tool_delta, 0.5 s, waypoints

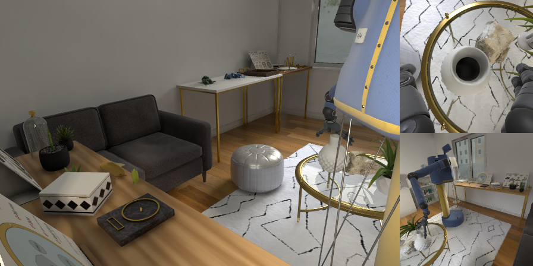R 886 720 1754, 37 87 33, 69 -2 -72, 152, tips 0 -112 163, 15 110 166, -15 110 165. Base. Camera 1306, -2 33 94, 100 5 0

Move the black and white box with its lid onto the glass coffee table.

R454468382505500492500t500504503i500496502m500497502
